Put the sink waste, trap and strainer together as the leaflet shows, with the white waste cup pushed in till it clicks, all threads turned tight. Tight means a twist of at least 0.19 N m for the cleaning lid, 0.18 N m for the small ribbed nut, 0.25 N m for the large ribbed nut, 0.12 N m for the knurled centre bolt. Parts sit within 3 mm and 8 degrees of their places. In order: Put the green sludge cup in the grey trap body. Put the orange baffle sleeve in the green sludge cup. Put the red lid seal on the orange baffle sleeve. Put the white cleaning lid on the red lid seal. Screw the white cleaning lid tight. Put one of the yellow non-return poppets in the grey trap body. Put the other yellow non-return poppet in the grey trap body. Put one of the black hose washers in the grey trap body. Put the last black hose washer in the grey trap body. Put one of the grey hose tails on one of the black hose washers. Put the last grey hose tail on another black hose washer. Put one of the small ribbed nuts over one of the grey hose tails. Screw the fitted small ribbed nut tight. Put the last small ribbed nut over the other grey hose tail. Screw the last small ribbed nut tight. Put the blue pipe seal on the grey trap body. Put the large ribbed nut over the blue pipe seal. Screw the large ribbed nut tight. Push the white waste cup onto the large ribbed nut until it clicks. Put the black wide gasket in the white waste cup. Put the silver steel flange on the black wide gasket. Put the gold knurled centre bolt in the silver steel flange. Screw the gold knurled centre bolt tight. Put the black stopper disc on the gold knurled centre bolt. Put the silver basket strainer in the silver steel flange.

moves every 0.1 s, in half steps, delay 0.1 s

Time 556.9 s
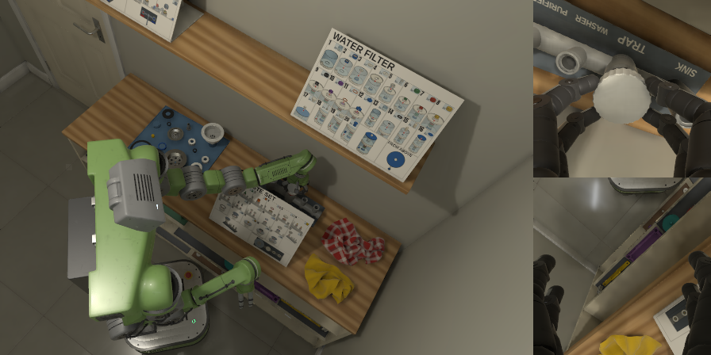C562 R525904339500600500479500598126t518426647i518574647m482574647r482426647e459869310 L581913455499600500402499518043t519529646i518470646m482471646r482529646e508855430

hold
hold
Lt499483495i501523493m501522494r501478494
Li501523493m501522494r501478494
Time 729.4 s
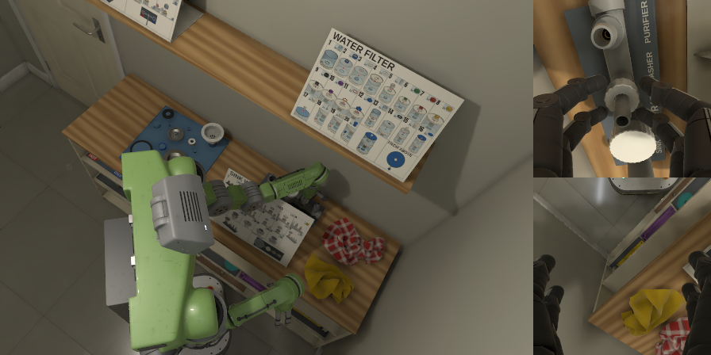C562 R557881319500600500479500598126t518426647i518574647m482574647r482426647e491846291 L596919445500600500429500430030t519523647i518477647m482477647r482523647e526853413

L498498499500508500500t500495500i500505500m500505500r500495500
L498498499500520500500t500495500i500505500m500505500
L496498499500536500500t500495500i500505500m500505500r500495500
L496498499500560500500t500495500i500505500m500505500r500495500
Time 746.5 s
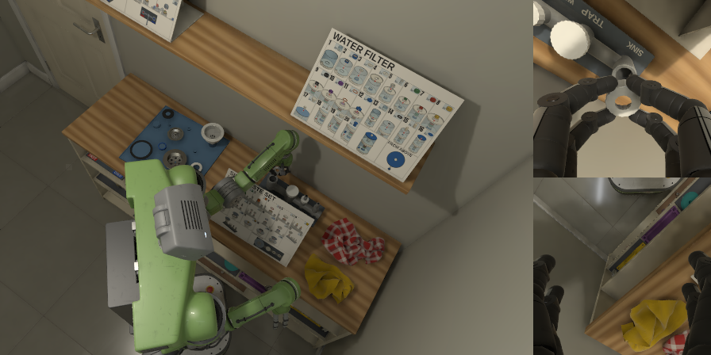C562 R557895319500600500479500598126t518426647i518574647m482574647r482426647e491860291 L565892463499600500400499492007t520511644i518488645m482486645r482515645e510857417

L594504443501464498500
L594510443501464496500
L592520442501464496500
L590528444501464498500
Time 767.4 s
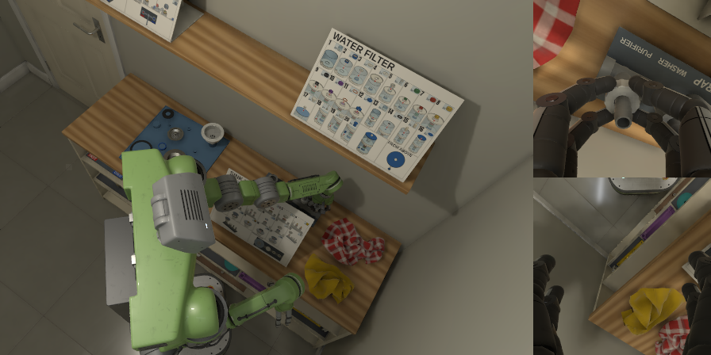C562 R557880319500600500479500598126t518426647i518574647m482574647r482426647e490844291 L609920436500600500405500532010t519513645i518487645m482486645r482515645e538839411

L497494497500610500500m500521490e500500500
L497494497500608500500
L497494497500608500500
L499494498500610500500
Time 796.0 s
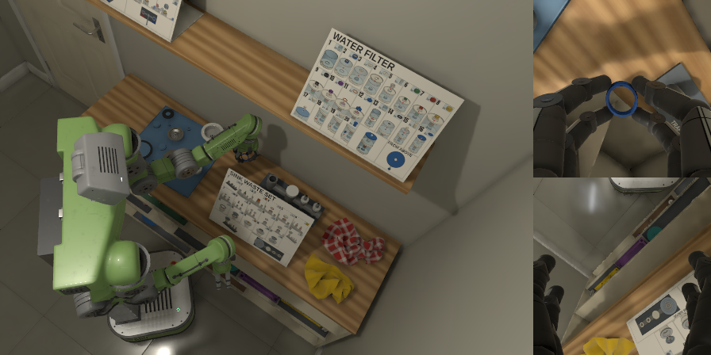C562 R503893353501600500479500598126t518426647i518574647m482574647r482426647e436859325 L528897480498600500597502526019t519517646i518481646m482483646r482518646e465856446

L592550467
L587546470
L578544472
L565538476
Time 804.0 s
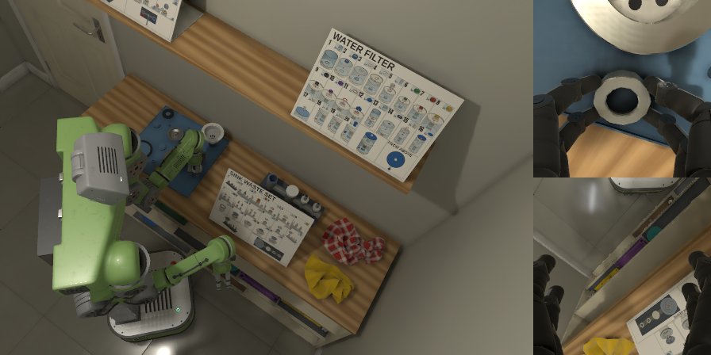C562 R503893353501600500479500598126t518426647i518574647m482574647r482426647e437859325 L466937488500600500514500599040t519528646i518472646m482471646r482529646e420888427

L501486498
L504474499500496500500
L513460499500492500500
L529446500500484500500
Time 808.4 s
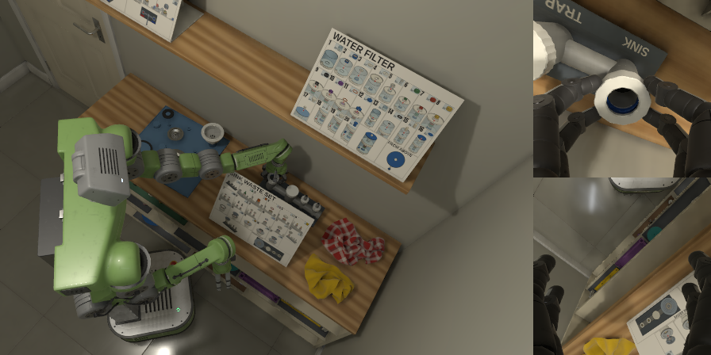C562 R503893353501600500479500598126t518426647i518574647m482574647r482426647e436859325 L558918470500600500401500517039t519528646i518472646m482471646r482529646e485851445

L498502501500542500500i502524492m502525492r502474491
L496500501500574500500i502524492m502525492r502474491
L496500501500598500500i502524492m502525492r502474491
L498502501500606500500i502524492m502525492r502474491
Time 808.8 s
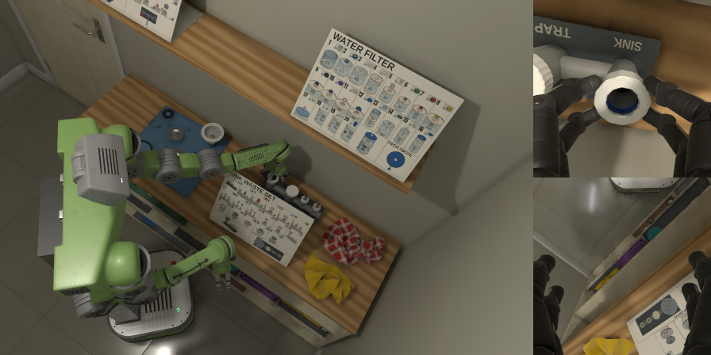C562 R503893353501600500479500598126t518426647i518574647m482574647r482426647e436859325 L558918470500600500418500557039t519527646i518472646m482471646r482529646e485851445

L498500501500604500500i502524492m502525492r502474492
L498500501501604498500i502524492m502525492r502474492
L498502501501606498500i502524492m502525492r502474492
L498500501500606500500i502524492m502525492r502474491
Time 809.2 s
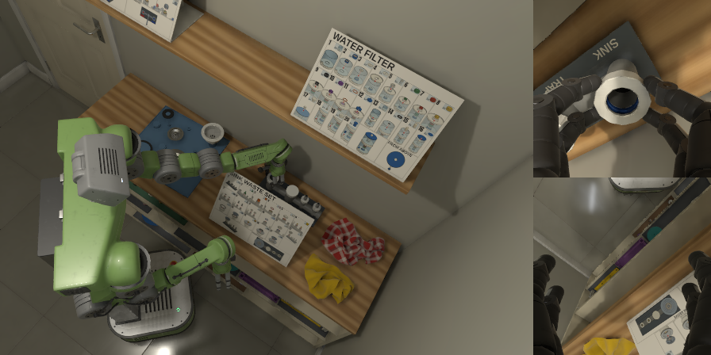C562 R503893353501600500479500598126t518426647i518574647m482574647r482426647e436859325 L558918470500600500482500598039t519527646i518472646m482471646r482529646e484850445

L498500501502604501500i502524492m502525492r502474491
L498500501500604500500i502524492m502525492r502474492
L498500499500606500500i502524492m502525492r502474492
L498500499500606500500i502524492m502525492r502474492
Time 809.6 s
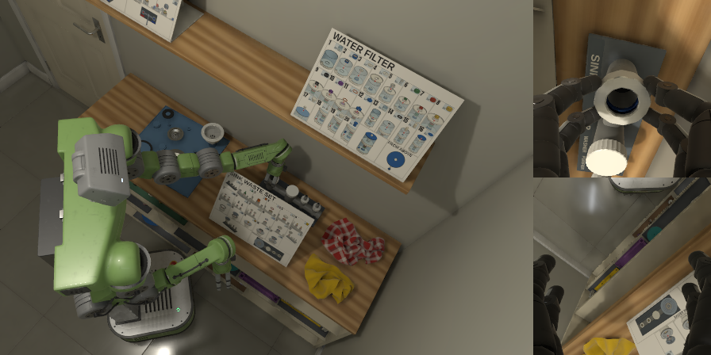C562 R503893353501600500479500598126t518426647i518574647m482574647r482426647e436859325 L558918470500600500556500583039t519527646i518472646m482471646r482529646e485848445

L498500499500606500500i502524492m502525492r502474492
L498500499500604500500i502524492m502525492r502474492
L498500499500604500500i502524492m502525492r502474492
L498500499500604500500t498485496i502524492m502525492r502474492
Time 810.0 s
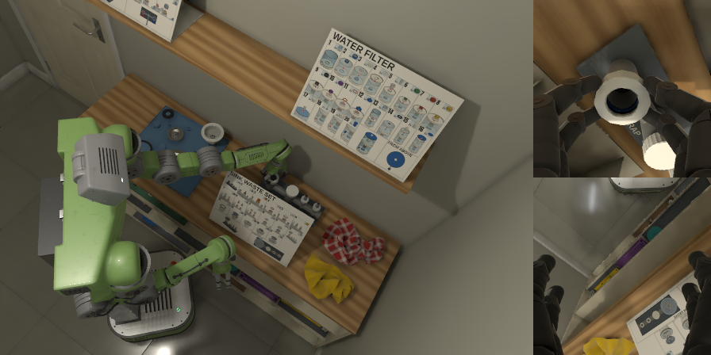C562 R503893353501600500479500598126t518426647i518574647m482574647r482426647e436859325 L558918470500600500598500520039t519527646i518472646m482471646r482529646e485846445

L498500499500606500500i502524492m502525492r502474492e506478502
L498500499500606500500i503524492m503525491r502474491
L498500499500606500500t499484495i503524492m503525492r503474491e500494500
L498500499500604500500i503524492m503525492r502474491
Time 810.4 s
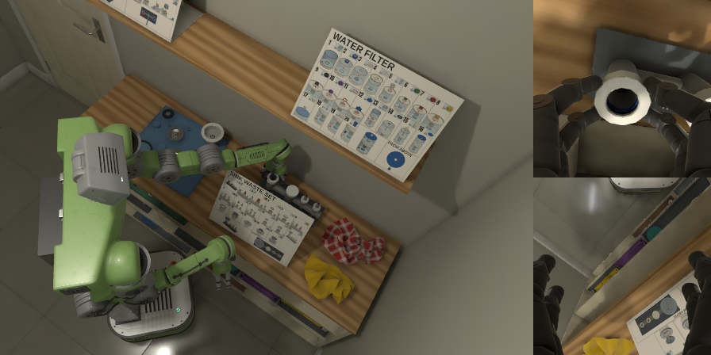C562 R503893353501600500479500598126t518426647i518574647m482574647r482426647e436859325 L558918470500600500584500445039t518528646i518473646m482471646r482529646e486843445

L498500499500604500500i503523492m503525492r502474491e500498500
L496500499500604500500i502523492m502525492r502474491e500502500
L496500499500604500500i502523492m502525492r502474491
L496500499500606500500i502523492m502525492r502474491
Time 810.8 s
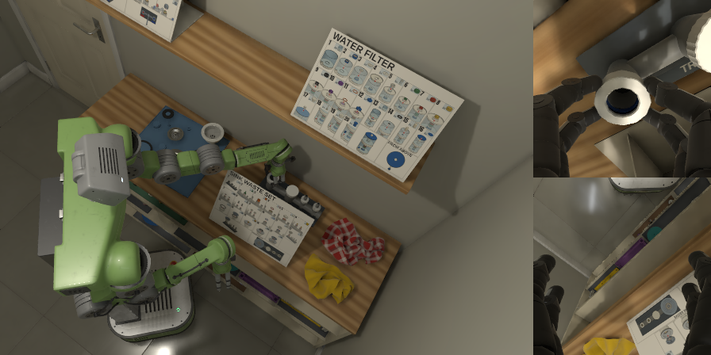C562 R503893353501600500479500598126t518426647i518574647m482574647r482426647e436859325 L558918470500600500522500402039t519528646i518473646m482471646r482529646e486843445

L496500499500582500500i502523492m502525492r502474491
L496500499500540500500i502524492m502525492r502474491
L496500499500510500500i502523492m502525492r502474491
Li502524492m502525491r502474491
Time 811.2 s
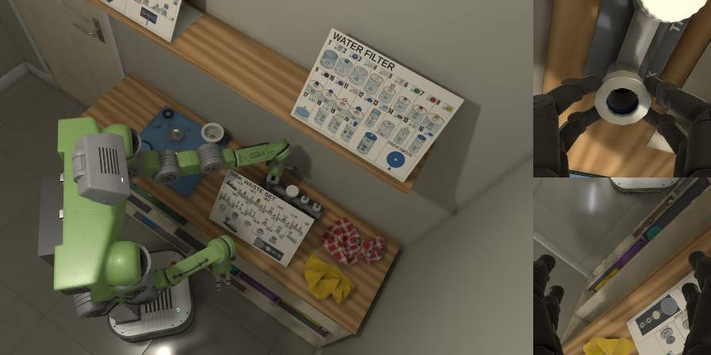C562 R503893353501600500479500598126t518426647i518574647m482574647r482426647e436859325 L558918470500600500475500403039t519528646i518473646m482471646r482529646e486841445

Li502523492m502525492r502474491
Lt500492498i501512497m501513497r501486497
Lt500499500i500501500m500501500r500499500
L496500499500492500500t500501500i500499500m500499500r500501500
L496500499500482500500t500502500i500499500m500499500r500501500
L496500499500462500500t500502500i500499500m500499500r500502500
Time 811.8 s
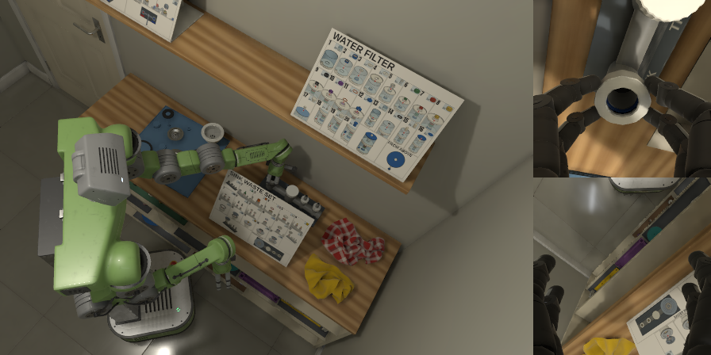C562 R503893353501600500479500598126t518426647i518574647m482574647r482426647e436859325 L558918470500600500479500402043t519530646i518471646m482469646r482531646e486841445

L496500499500440500500t500502500i500498500m500498500r500502500
L498498499502420501500t500504500i500495500m500496500r500504500
L498496499502404501500i500494500
L498496499500394500500
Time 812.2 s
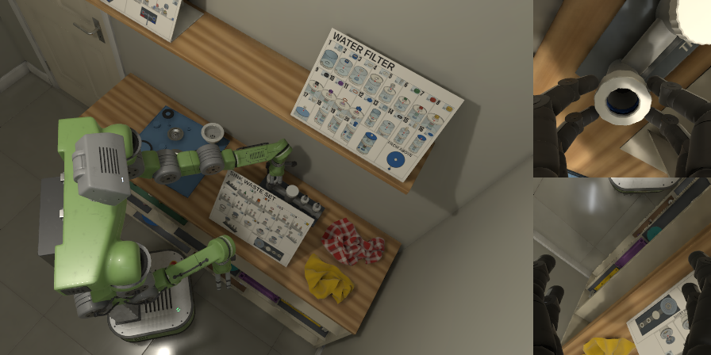C562 R503893353501600500479500598126t518426647i518574647m482574647r482426647e436859325 L558918470500600500527500404050t519533646i518468646m482467646r482534646e486844445

L496498499501392498500t500502500i500498500
L496498499501392498500
L496498499500392500500
L498498499500392500500
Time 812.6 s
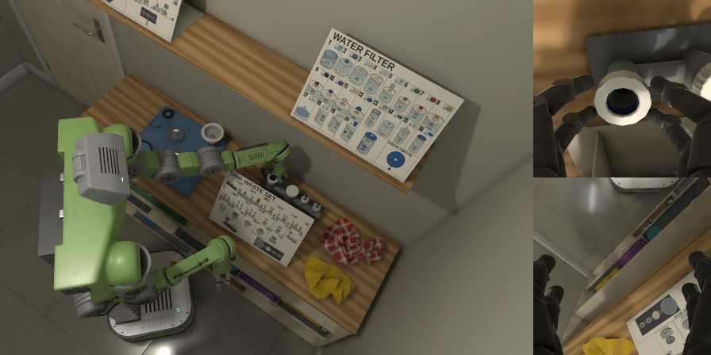C562 R503893353501600500479500598126t518426647i518574647m482574647r482426647e436859325 L558918470500600500588500452055t519535646i518464646m482465646r482535646e485847445

L498498499500392500500
L497498497500392500500
L497496497500392500500
L497498497500392500500
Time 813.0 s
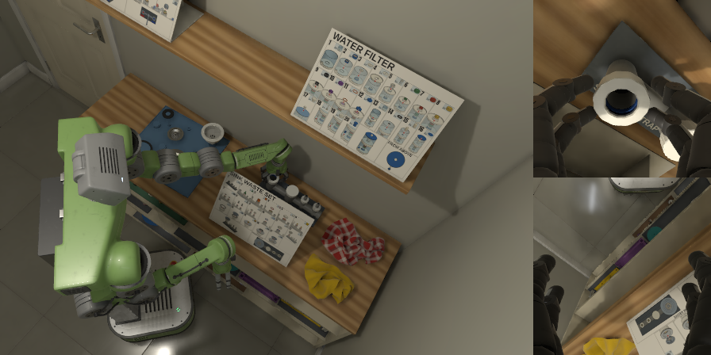C562 R503893353501600500479500598126t518426647i518574647m482574647r482426647e436859325 L558918470500600500596500529055t519536646i518464646m482465646r482535646e485849445

L498498499500392500500
L496500499500392500500
L496498499500392500500
L497496497500392500500
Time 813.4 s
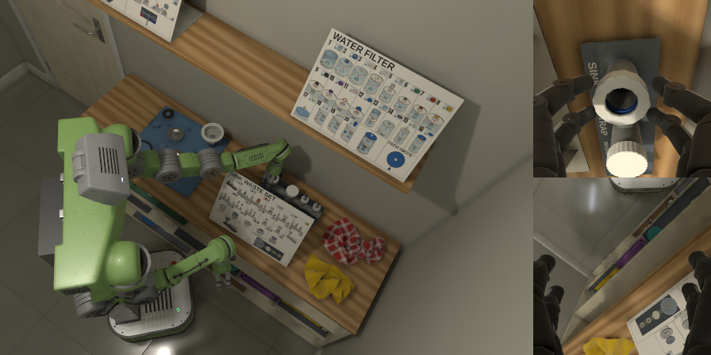C562 R503893353501600500479500598126t518426647i518574647m482574647r482426647e436859325 L558918470500600500554500584055t519536646i518464646m482465646r482535646e485850445

L498496499500392500500
L498498499500392500500
L498498499500392500500
L497498497500392500500
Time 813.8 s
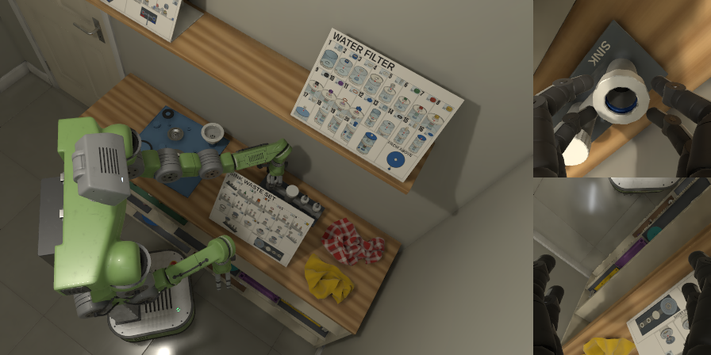C562 R503893353501600500479500598126t518426647i518574647m482574647r482426647e436859325 L558918470500600500477500597055t519536646i518464646m482465646r482535646e485851445

L497498497500392500500
L498498499500392500500
L498498499500394500500
L496498499500392500500
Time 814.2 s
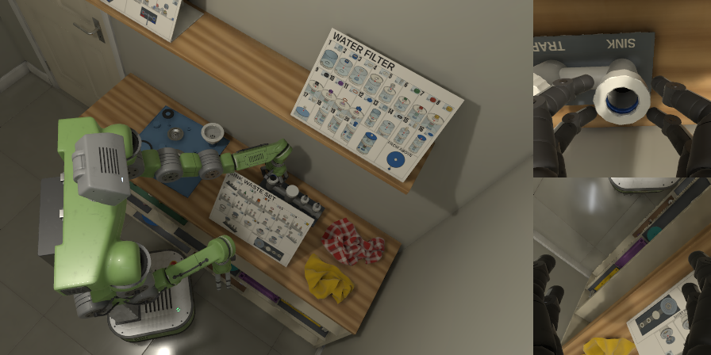C562 R503893353501600500479500598126t518426647i518574647m482574647r482426647e436859325 L558918470500600500410500543055t519536646i518464646m482465646r482535646e485852445

L496498499500392500500
L498498499500392500500
L498498499501392498500
L496498499502416499500
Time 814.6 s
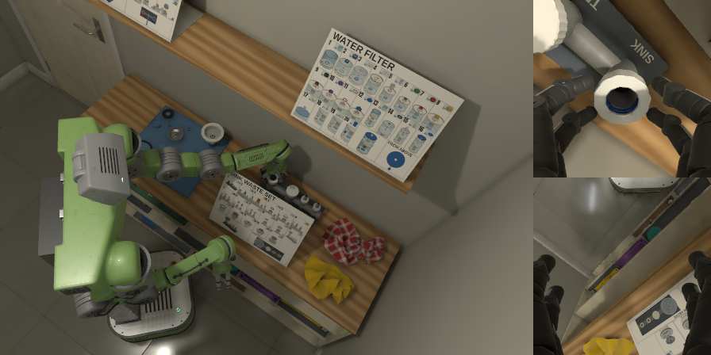C562 R503893353501600500479500598126t518426647i518574647m482574647r482426647e436859325 L558918470500600499406500465055t519536646i518464646m482465646r482535646e485852445

L496498499500458500500
hold
L498498499500500500500
hold
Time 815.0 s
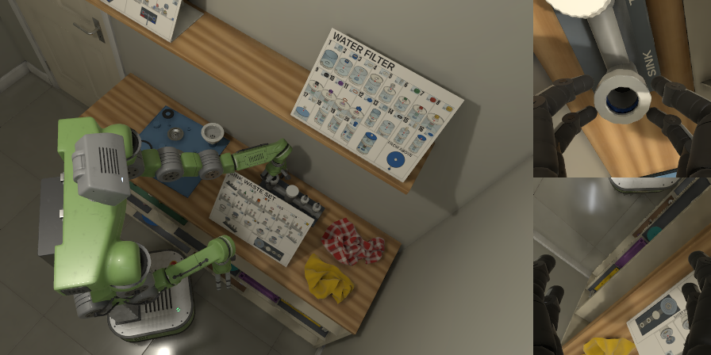C562 R503893353501600500479500598126t518426647i518574647m482574647r482426647e436859325 L558918470500600500420500440055t519536646i518464646m482465646r482535646e485852445

Lt500495500i500505500m500505500r500496500
L496498499500504500500
L496498499500514500500r500496500
L496498499500526500500t500496500i500504500m500505500r500496500
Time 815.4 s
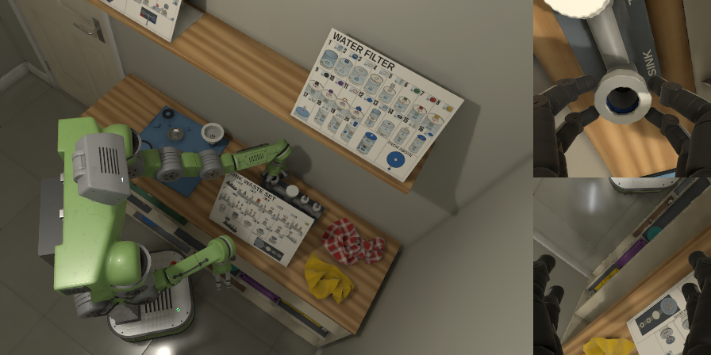C562 R503893353501600500479500598126t518426647i518574647m482574647r482426647e436859325 L558918470500600500419500442048t519532646i518468646m482469646r482532646e485852445

L498498499500546500500t500501500i500504500r500496500
L498498499500570500500t499498500m500504500r500496500
L497498497500590500500t499490498i500514497m500514497r500486497
L497498497500602500500t500482495i500523493m500522493r500476493
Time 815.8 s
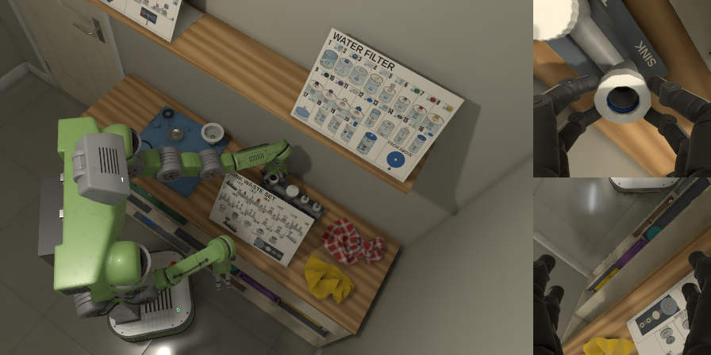C562 R503893353501600500479500598126t518426647i518574647m482574647r482426647e436859325 L558918470500600500402500479046t519531646i518470646m482471647r482530646e485852445

L497498497500606500500t500481494i500527491m500526491r500474491
L496498499500606500500r500476492
L496496499500608500500
L496496499500608500500
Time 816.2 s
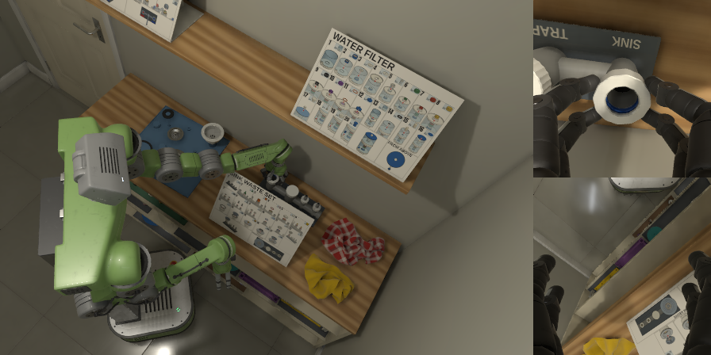C562 R503893353501600500479500598126t518426647i518574647m482574647r482426647e436859325 L558918470500600500416500554042t519529646i518471646m482472646r482528646e485852445

L496496499500608500500
L496496499500606500500
L496496499500608500500
L496496499500608500500
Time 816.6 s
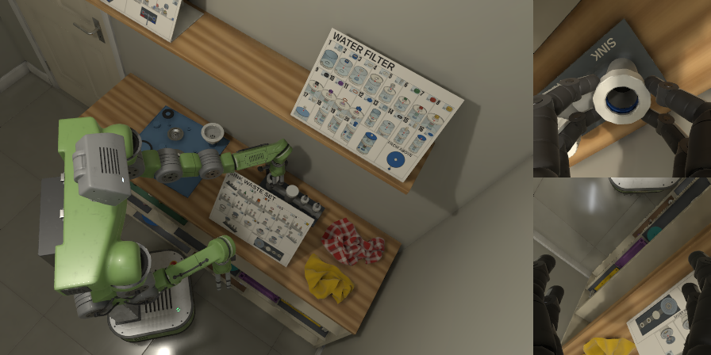C562 R503893353501600500479500598126t518426647i518574647m482574647r482426647e436859325 L558918470500600500489500599042t519529646i518471646m482472646r482528646e485851445

L496496499500608500500
L496496499500606500500
L496496501500608500500
L496496501501608498500
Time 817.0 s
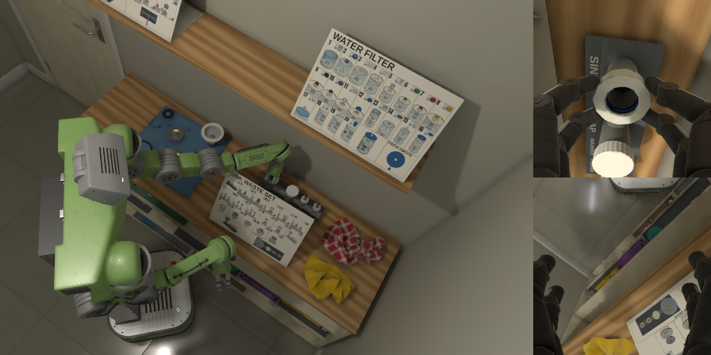C562 R503893353501600500479500598126t518426647i518574647m482574647r482426647e436859325 L558919470500600499555501583042t519529646i518471646m482472646r482528646e485850445

L496496501501608498500
L496496501502606501500
L498496501502606501500
L498496501500608500500
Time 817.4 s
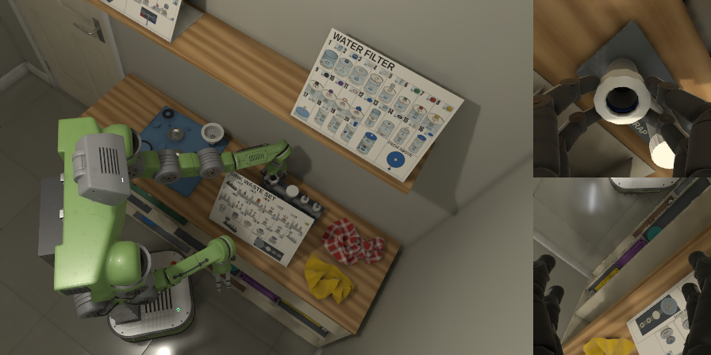C562 R503893353501600500479500598126t518426647i518574647m482574647r482426647e436859325 L558919470500600500600500510042t519529646i518471646m482472646r482528646e485848445

L498496501500608500500
L498496501501608498500
L498496501501608498500
L499496502500606500500
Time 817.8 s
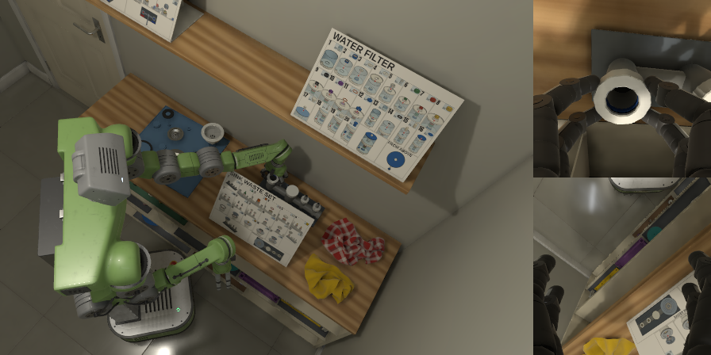C562 R503893353501600500479500598126t518426647i518574647m482574647r482426647e436859325 L558919470500600500576500435042t519529646i518471646m482473646r482528646e485846445

L499496502500606500500
L499496502500608500500
L499496502500608500500
L500496500500608500500
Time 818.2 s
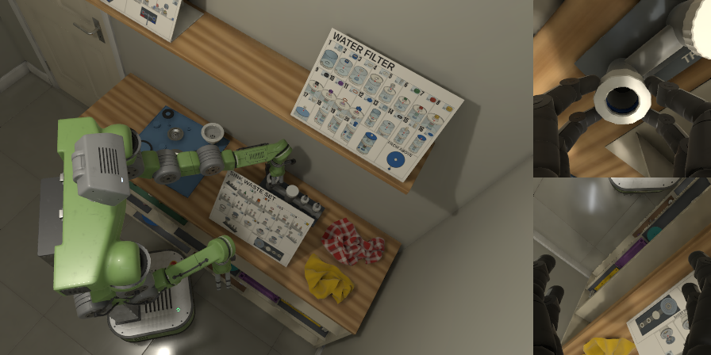C562 R503893353501600500479500598126t518426647i518574647m482574647r482426647e436859325 L558919470499600500508500400042t519529646i518471646m482473646r482528646e486843445

L500496500501584498500
L498496499501542498500
hold
hold
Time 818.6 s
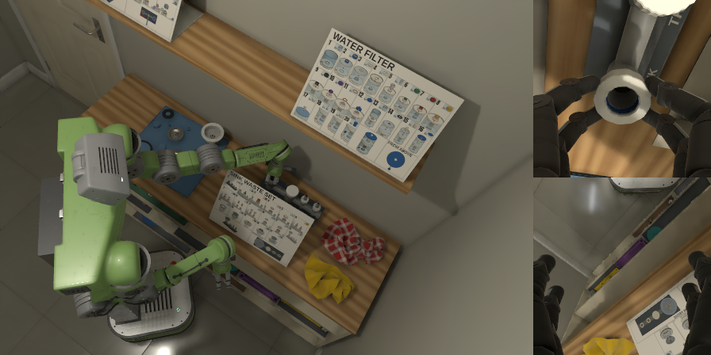C562 R503893353501600500479500598126t518426647i518574647m482574647r482426647e436859325 L558919470500600500470500405042t519529646i518471646m482473646r482528646e486842445

L500496500500498500500t500487497i500520494m500519494r500482495
L500496500500494500500t500496499i500507499m500507499r500494499
L498496499500486500500t500501500i500499500m500499500r500501500
L499496498500474500500t500501500r500501500
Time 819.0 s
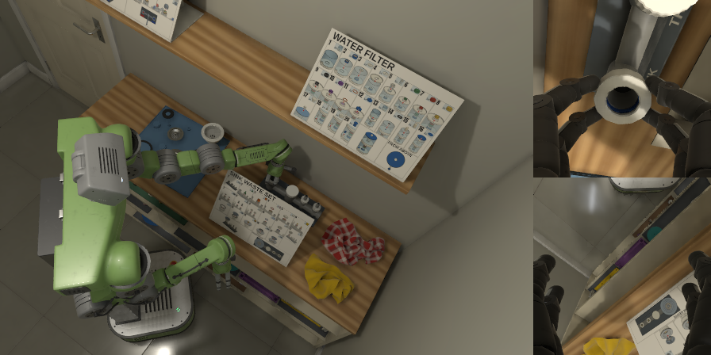C562 R503893353501600500479500598126t518426647i518574647m482574647r482426647e436859325 L558919470500600500474500403044t519530646i518470646m482472647r482529646e486842446

L499498498500452500500t500501500i500498500m500498500r500501500
L499498498501430498500t500502500i500498500m500498500r500501500
L498498499501410498500t500504500i500496500m500496500r500503500
L498498499500396500500t500503500i500497500r500503500
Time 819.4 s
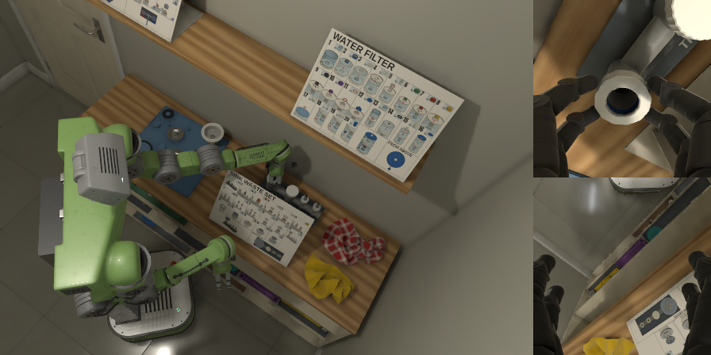C562 R503893353501600500479500598126t518426647i518574647m482574647r482426647e436859325 L558919470500600500522500402049t519533646i518468646m482469647r482532646e485844445

L498498499500392500500t500501500r500503500
L497498497500390500500i500499500m500498500
L497498497500390500500t499500500i500499500m500498500
L496498499500390500500t499501500r500501500
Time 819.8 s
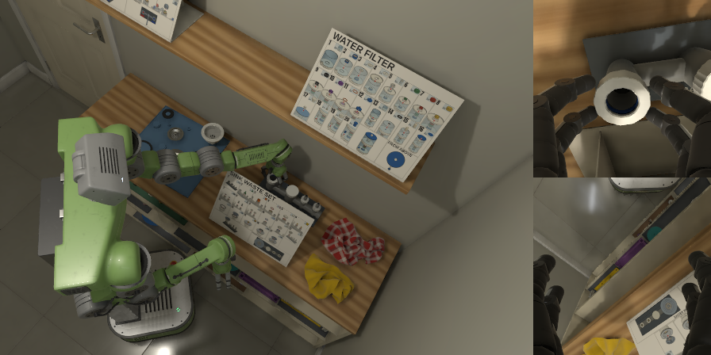C562 R503893353501600500479500598126t518426647i518574647m482574647r482426647e436859325 L558919470500600500580500440052t519534646i518466646m482466647r482534646e485846445

L496498499500392500500r500501500
L496498499500392500500i500499500
L498498499500390500500
L496498499500390500500
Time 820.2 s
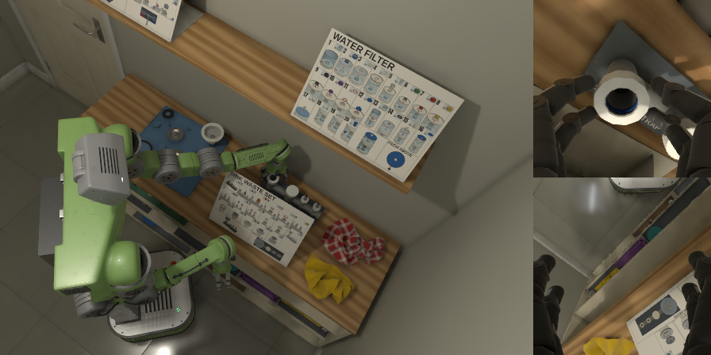C562 R503893353501600500479500598126t518426647i518574647m482574647r482426647e436859325 L558919470500600500596500526054t518535646i518465646m482465646r482535646e485849445

L497498497502392501500
L497498497502392501500
L498498499500390500500
L498498499500390500500
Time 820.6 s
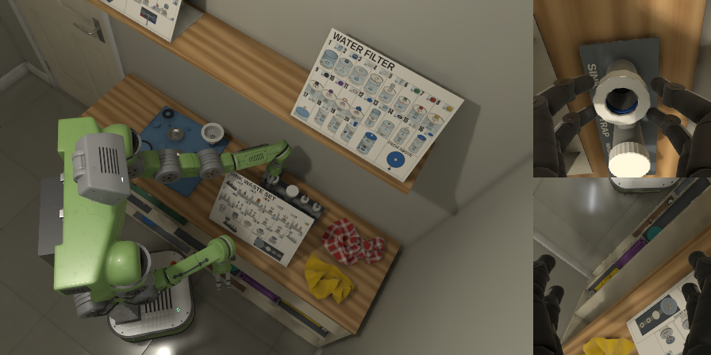C562 R503893353501600500479500598126t518426647i518574647m482574647r482426647e436859325 L558919470500600500548500588054t518535646i518465646m482465646r482535646e485851445

L498498499500390500500
L497498497501390498500
L496498499501392498500
L496498499500392500500
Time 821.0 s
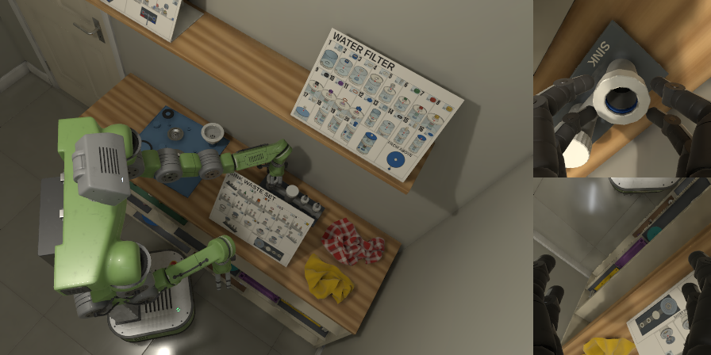C562 R503893353501600500479500598126t518426647i518574647m482574647r482426647e436859325 L558919470500600500470500595054t518535646i518465646m482465646r482535646e485852445

L496498499500390500500
L498496499500390500500
L498498499500392500500
L498498499501392498500
